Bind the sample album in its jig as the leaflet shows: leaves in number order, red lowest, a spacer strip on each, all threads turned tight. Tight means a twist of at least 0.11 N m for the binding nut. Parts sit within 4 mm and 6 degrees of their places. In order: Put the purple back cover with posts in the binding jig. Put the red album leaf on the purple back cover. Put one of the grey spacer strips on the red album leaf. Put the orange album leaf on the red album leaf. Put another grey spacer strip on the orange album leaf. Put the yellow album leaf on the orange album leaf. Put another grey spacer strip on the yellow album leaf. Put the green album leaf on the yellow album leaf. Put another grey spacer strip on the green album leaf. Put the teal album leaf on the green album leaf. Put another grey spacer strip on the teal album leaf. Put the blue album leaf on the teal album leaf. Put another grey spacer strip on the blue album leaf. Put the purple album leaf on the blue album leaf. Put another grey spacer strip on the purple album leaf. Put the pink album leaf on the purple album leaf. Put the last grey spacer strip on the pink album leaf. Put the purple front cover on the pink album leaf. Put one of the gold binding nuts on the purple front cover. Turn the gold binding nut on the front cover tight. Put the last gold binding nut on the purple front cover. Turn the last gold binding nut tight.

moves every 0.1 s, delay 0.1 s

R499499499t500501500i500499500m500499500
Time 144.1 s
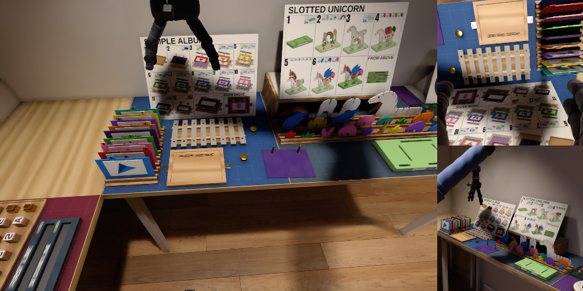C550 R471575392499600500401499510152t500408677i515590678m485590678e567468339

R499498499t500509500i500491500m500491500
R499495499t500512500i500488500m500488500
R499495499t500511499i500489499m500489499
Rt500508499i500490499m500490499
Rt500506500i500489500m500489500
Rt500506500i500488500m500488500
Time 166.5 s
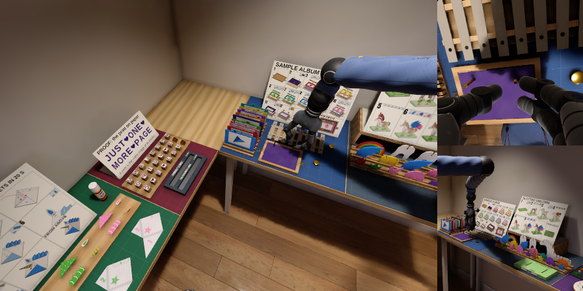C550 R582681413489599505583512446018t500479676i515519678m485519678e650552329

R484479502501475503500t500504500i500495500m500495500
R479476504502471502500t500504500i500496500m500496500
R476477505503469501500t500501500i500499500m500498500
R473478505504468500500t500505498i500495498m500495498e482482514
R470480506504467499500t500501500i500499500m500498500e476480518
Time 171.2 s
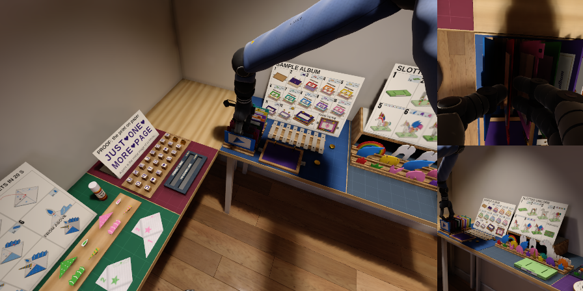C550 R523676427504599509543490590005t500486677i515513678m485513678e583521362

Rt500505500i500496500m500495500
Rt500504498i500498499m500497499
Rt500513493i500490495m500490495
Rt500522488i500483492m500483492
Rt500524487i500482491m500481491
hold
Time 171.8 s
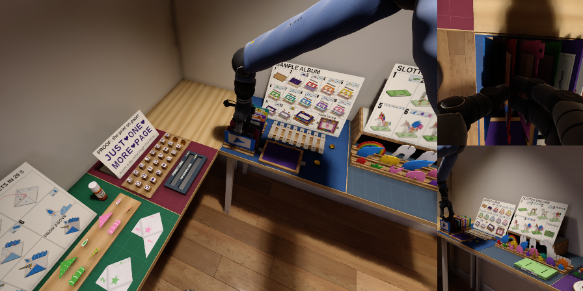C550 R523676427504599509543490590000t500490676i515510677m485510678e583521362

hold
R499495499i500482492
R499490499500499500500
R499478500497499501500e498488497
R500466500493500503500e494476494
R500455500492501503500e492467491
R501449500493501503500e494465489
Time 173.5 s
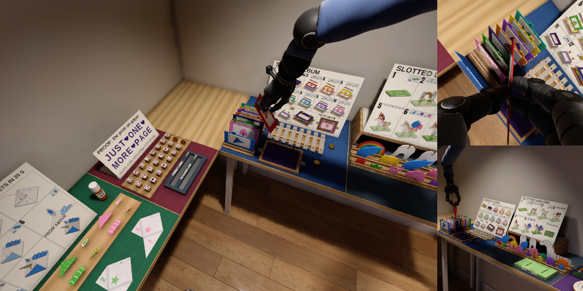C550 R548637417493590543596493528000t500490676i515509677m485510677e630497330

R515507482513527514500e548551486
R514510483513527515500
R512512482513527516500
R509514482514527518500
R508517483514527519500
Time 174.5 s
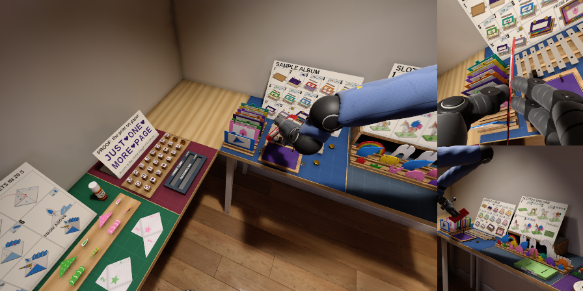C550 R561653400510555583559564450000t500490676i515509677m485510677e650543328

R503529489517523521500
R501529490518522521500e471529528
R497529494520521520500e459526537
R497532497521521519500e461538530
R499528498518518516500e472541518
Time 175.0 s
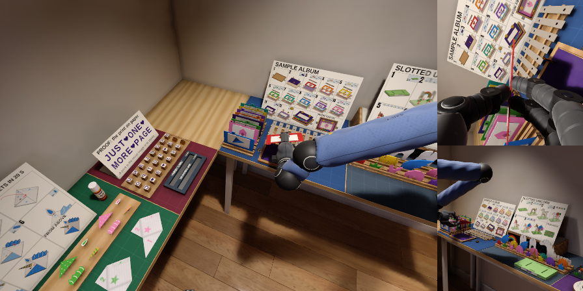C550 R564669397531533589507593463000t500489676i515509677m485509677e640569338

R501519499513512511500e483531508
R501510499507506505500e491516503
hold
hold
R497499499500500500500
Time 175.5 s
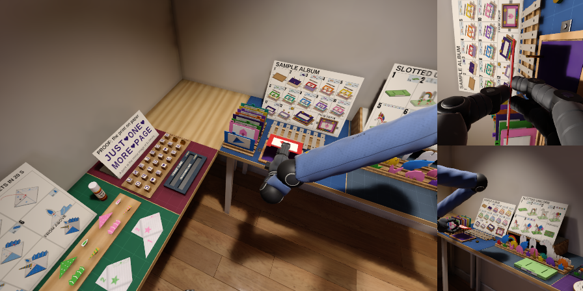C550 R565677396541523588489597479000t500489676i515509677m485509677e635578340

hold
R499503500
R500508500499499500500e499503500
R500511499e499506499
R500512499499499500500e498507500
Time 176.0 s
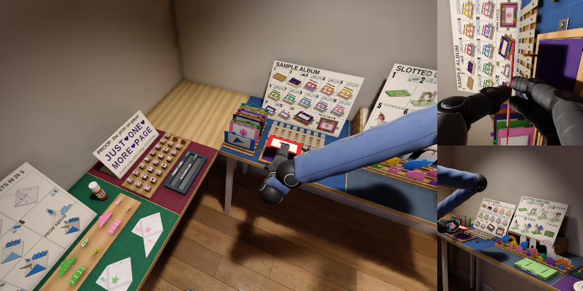C550 R565680396540524588489597478000t500489676i515509677m485509677e635581340

R499510499e497506501
R499507498499500500500e497502502
R499506499e497500502
R499506499
R500505500
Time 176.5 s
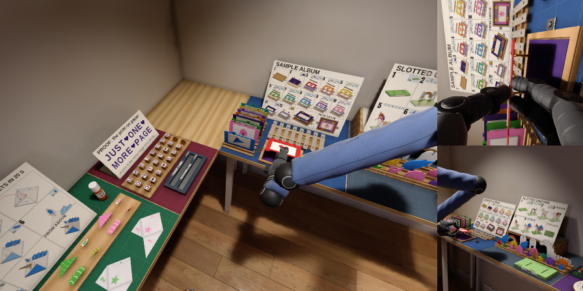C550 R565685396539525588489597477000t500489676i515509677m485510677e633583341

R500502501
R500500502
R500499502
R499498501
R497498498
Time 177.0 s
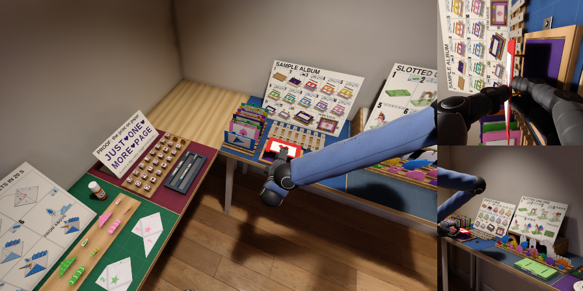C550 R566686397540525588489597477000t500490676i515510677m485510677e633583341

R497498497
R497498496
R498500497
R500502499
R500503500
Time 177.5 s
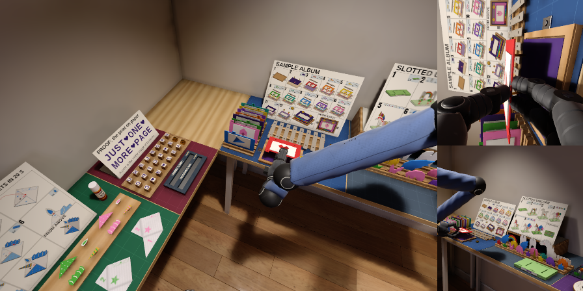C550 R565687396540525588489597477000t500490676i515510677m485510678e632583341

R499503500
hold
R499499499
hold
R499499499
hold
R499503499
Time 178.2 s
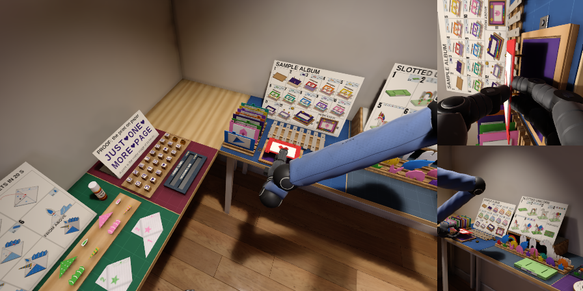C550 R566688397540525588489597477000t500490676i515510677m485510678e632583341

R499509499t500521490i500484493m500483492
R498509499t500510496i500492497m500492497
Rt500499500i500501500m500501500
Rt500498500i500502500m500502500
Rt500498500i500503500m500503500
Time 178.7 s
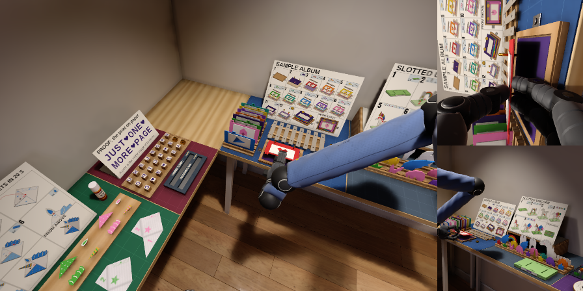C550 R566691397540525588489597477001t500487677i515510678m485511678e630585342

Rt500497499i500505500m500504500
Rm500504500
Ri500506500m500505500
Ri500506501
R499500498i500507502m500506501
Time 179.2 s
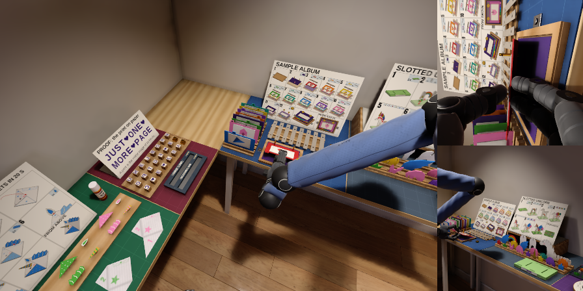C550 R566691397539525588489597477005t500484676i515512676m485512676e630585343

R499501497i500507502
R497501493i500508502m500507502
R495500489i500508502
R493499485i500508502m500507502
R492497481i500507502
R492484482499500500500i500500501m500499500
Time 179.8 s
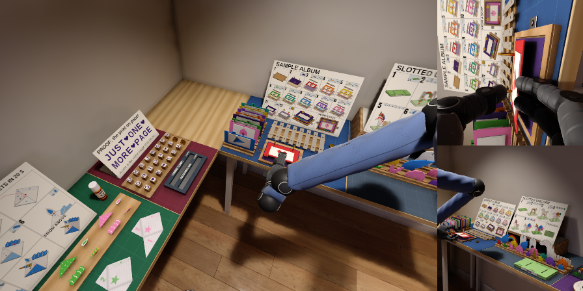C550 R563691392539526588489597477012t500484676i515519678m485519678e631588341

R493471486496500502500t500499501i500497500
R496466491495500502500t500498501
R498468495497499502500e524489483
R498470498498499501500e520489485
R498470499498500501500e521493482
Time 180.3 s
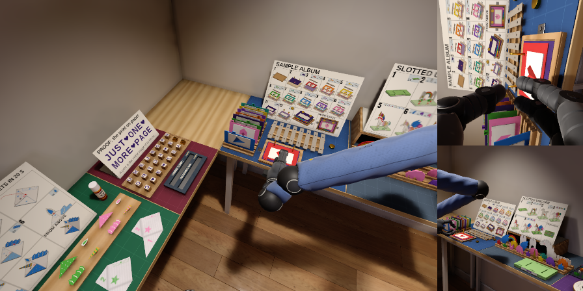C550 R561677387538533586486594470012t500483676i515517678m485517678e644587330

R498479499498500501500e515495487
R499490499e505494497
Re500494502
hold
hold
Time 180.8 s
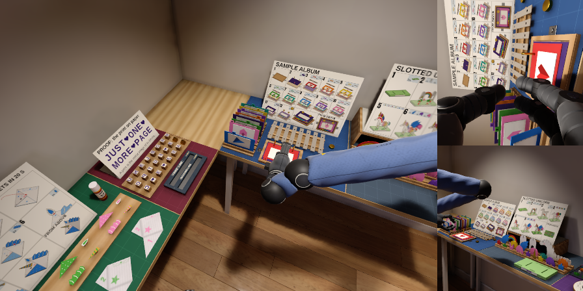C550 R561670387538536585485593468012t500482676i515517678m485517678e648586326

Rt500494503i500506502m500506502
Rt500477506i500526506m500526506
Rt500448506i500545505m500545505
Rt500440499i500560499m500560499
Rt500454494i500545495m500545495
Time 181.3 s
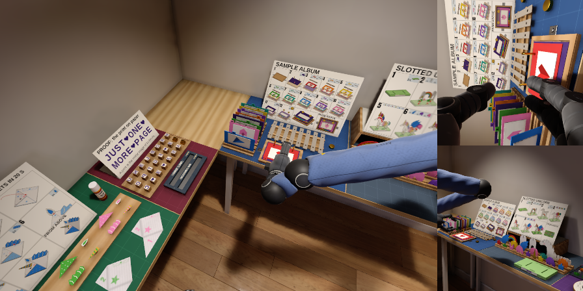C550 R561670387538536585485593468083t500445684i515551685m485551685e648586327

Rt500476494i500529494m500529494
Rt500487496i500513496
Ri500506498m500506498
Rt500499499i500500499m500500499
R501498501500500503500t500511499i500491499m500491499
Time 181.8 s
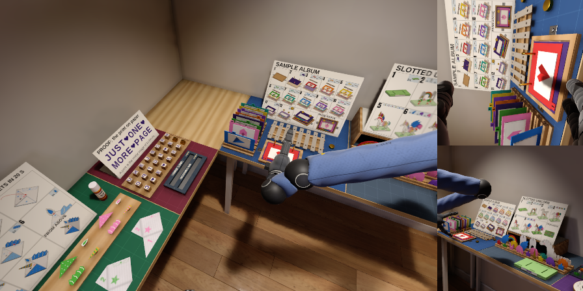C550 R561670387538536585485593468152t500407677i515590679m485590678e648586327

R504497504500500507500t500512500i500489500m500489500
R508497507499499511500t500511499i500490499m500489499
R511497510498500515500t500509500i500489500m500489500
R512496511497500517500t500507500i500489500m500489500e520469485
R515496514496501519500t500506500i500489500m500488500e520463486
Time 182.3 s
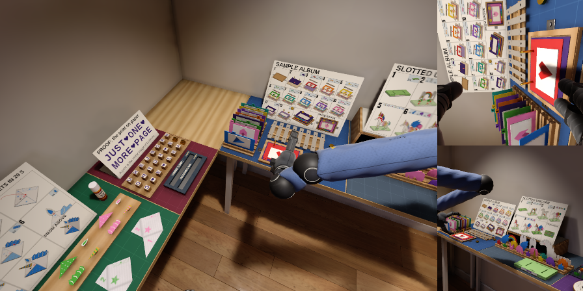C550 R565670391530543585467588467126t500424677i515573678m485573678e655575322

R520497521494503523500t500506500i500489500m500488500e528469471
R523499527492506525500t500507500i500489500m500488500e535493457
R523501527491508523500t500508500i500489500m500488500e528510462
R521501527490509520500t500508500i500488500m500488500e514502480
R520504530489511518500t500509499i500488499m500488496e506499493
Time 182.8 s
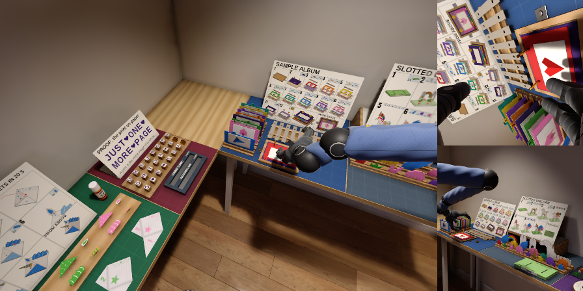C550 R576671404516562577430562464098t500435677i515556678m485554678e666570308

R520507533487514518500t500509500i500488494m500488491e497496504
R520509535484518517500t500509500i500488488m500487484e489496517
R519509535482520516500t500509500i500487484m500488486e482496525
R516511534481522515500t500511494i500489488m500489491e476498531
R513512533480525514500t500512489i500490494m500490497
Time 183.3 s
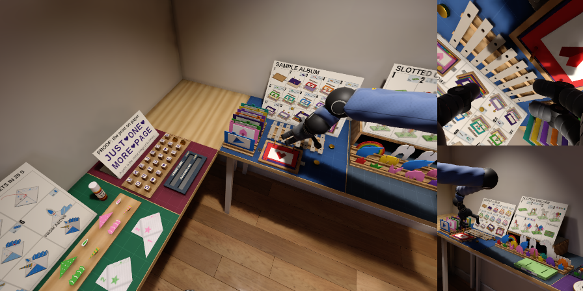C550 R588677421512585552406526479062t500449676i515535664m485533661e660568317

R508512531480526512500t500512485i500491498m500494499e461501543
R505512528480526511500t500512487i500494499m500495500e458501543
R502511526482526510500t500509493i500496500e456505541
R500512522483526509500t500507497e454509539
R498510517485522507500t500505500e456505534
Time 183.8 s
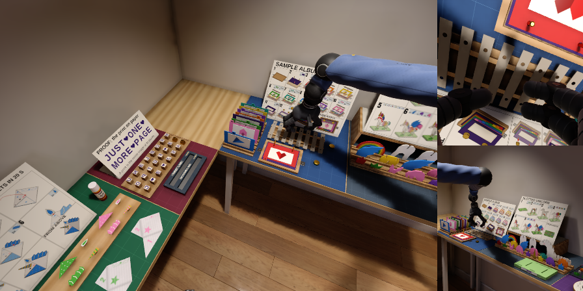C550 R592685436505599514403502523034t500468659i515524660m485524660e639569338

R497505511490515504500t500505500e465497526
R497501505495509501500e477494516
R498499501t500504499i500498499m500498499
Rt500500499i500499500m500499500
Rt500501499i500498499m500498499
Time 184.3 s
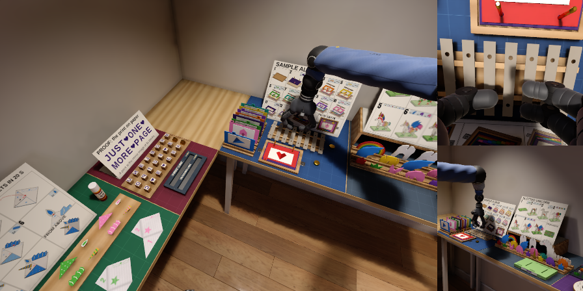C550 R592688440500600499410500543026t500475658i515523660m485523660e630568345

Rt500500501i500501501m500501501
Ri500501500
hold
R500498499
hold
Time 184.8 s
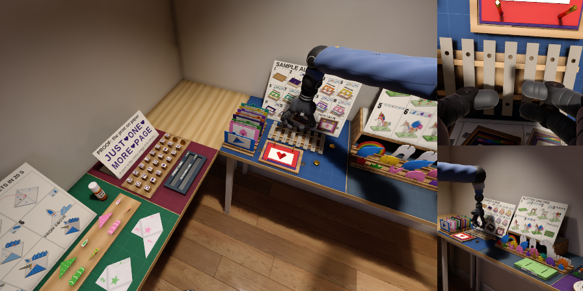C550 R592688440500600500410501543026t500475659i515523660m485523660e630568345

hold
hold
R498508499e494502503
R498518499e491503505
R499521498500500500500e491506505
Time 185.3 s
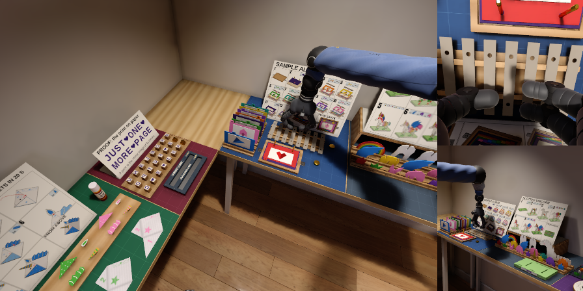C550 R592691440500600500409501543026t500475659i515523660m485523660e628567346

R499519498
R499516498
R499512499
R499506499
R499502499
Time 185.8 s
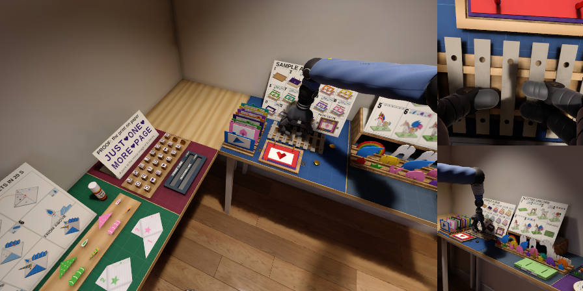C550 R592700440500600500409500543026t500475659i515523660m485523660e627571347

R499502498
hold
Ri500501501
Rt500504500i500497501m500497501
Rt500505500i500496501m500496501
Rt500505500i500496501m500496501
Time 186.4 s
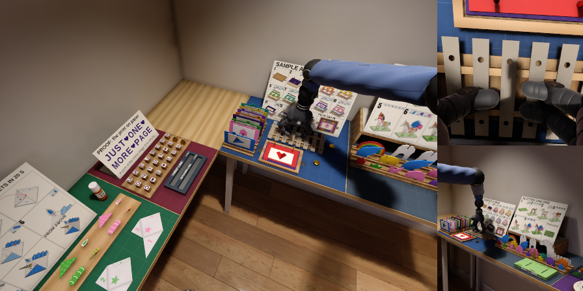C550 R592700441500600500409500543022t500477659i515522659m485522660e627571347

Rt500504500i500496500m500496500
Rt500503500i500496501m500496501
R500501498t500503500i500496501m500496501
Rt500499500i500501501m500501501
Rt500501498i500500499m500500499
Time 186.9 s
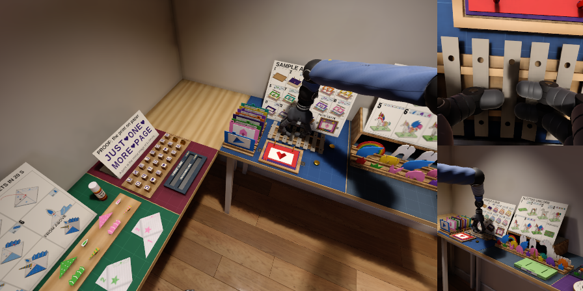C550 R592701441500600500409500543013t500481659i515516660m485516660e627572347

Rt500502498m500499499
hold
Rt500503499i500498500
hold
Rm500498500
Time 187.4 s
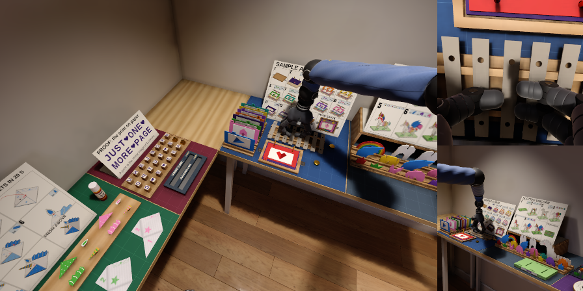C550 R592701440500600500410500543013t500481658i515516659m485516659e627572347

hold
hold
hold
hold
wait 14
R499499499
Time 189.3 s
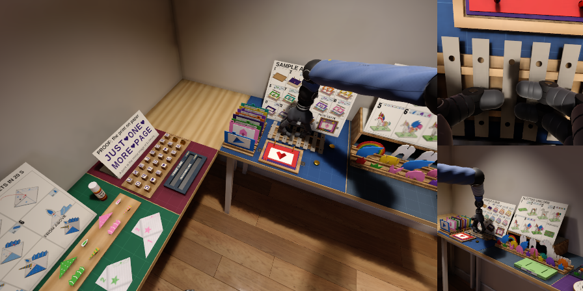C550 R592701440500600500410500543013t500481658i515516659m485516659e627572347

R499497499
R499492499500499500500
R498487499500498500500
R497481498500493500500
R497478498500486500500
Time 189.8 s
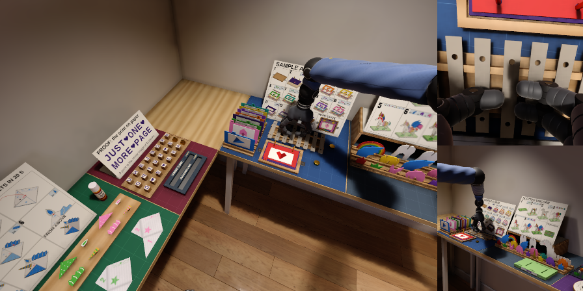C550 R591697440500600500408500540013t500481659i515517660m485517660e628569346

R495476496500479500500
R491476494500474500500
R487476489500471501500e502478501
R484477484500470501500
R482478479500469500500
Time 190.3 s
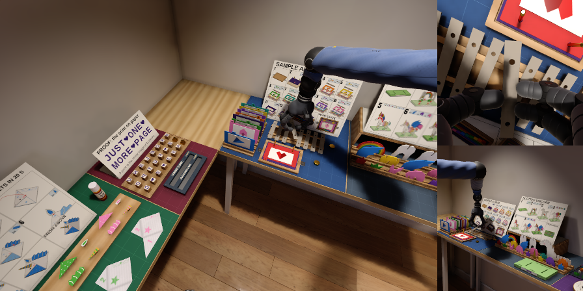C550 R587685437499600501400499495013t500481659i515517660m485517660e631556344

R480481475500468500500
R479486472500468500500
R480492471500469500500
R482500469499468500500e502491498
R485507470499467500500
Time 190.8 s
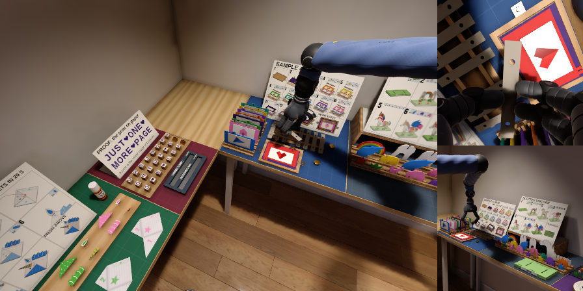C550 R576678423499600502421500438013t500481659i515517660m485517660e636548341

R489513474499471500500
R494516479499476499500
R496512487499483500500
R497508492499490500500
R499504496500496500500i500497499m500497499
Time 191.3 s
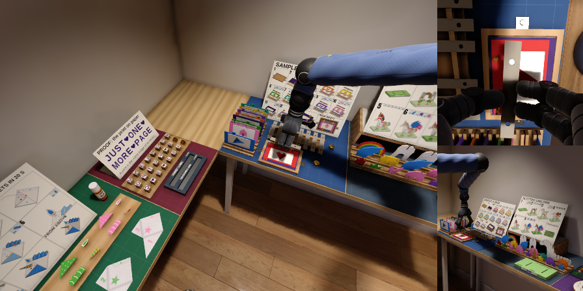C550 R572686412500600500457500410013t500481659i515517660m485517660e636549341

hold
hold
hold
R502500505
R504501510500501499500
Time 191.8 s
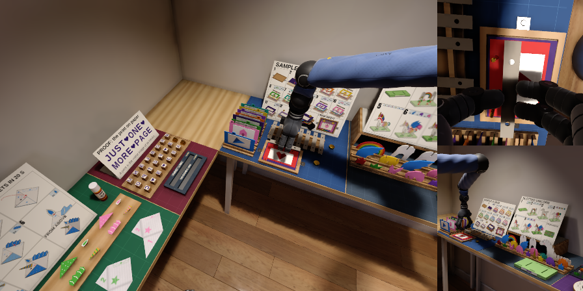C550 R572687412500600500458500409013t500481659i515516660m485516660e636550341

R505502512
R504502511500501499500
R502501506e493500505
R500500501500501500500e497501502
R498500499
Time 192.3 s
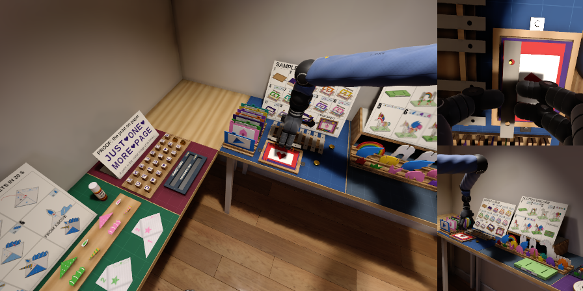C550 R575689417501600499457500410013t500481659i515516660m485516660e633550343

R499502499
R499502500
R499504499
R499504499
R499505499
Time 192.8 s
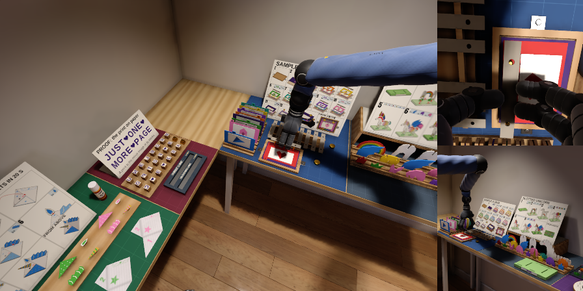C550 R575690417500600499456500410012t500481659i515516660m485516660e633550343

hold
hold
hold
hold
hold
R499505499
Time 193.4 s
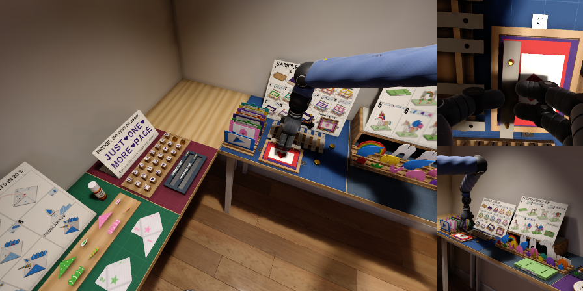C550 R575691417501600499456500410012t500481659i515516660m485516660e633551343

R499512499
R499515499e495511504
R499514499t500502500e495510505
R499508499t500501500i500499500m500499500e497506504
Rt500499500i500501500m500501500
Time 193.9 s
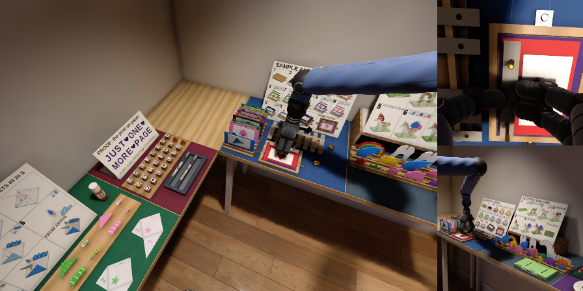C550 R575700417501600499456500410012t500481659i515516660m485516660e631557345

Rt500498499i500503500m500503500
Rt500496500i500504500m500504500
Rt500492500i500509500m500509500
hold
Rt500496500
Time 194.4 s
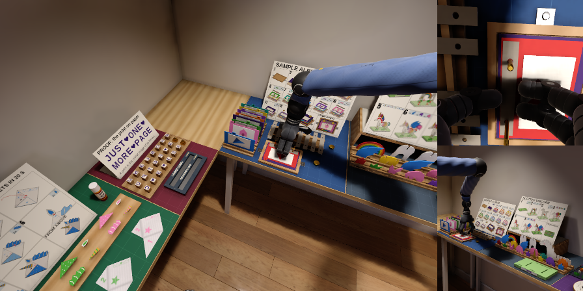C550 R575700417501600500456500410024t500475659i515522660m485522660e631556345

hold
hold
R499497499
R499493499
R499486499
R499469499
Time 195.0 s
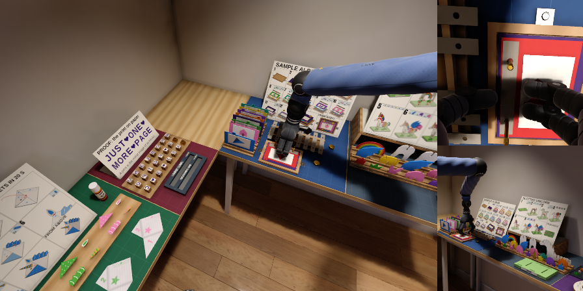C550 R575698417501600500456500410030t500473659i515525660m485525660e632555344

R499456500
R500467499
hold
hold
hold
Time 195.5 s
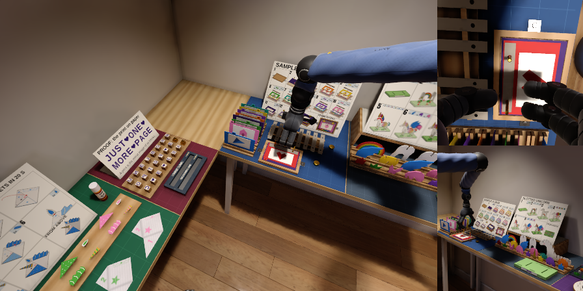C550 R575685417500600500457500410030t500473659i515525660m485525660e634548343

hold
hold
hold
R499497499
R499498499
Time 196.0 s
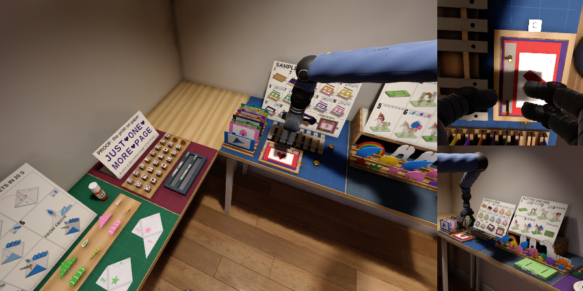C550 R575685417501600500456500410030t500473659i515525660m485525660e634548342

hold
hold
hold
Rt500498503i500503503m500503503
Rt500485513i500516513m500516513
Rt500464520i500540520m500540520
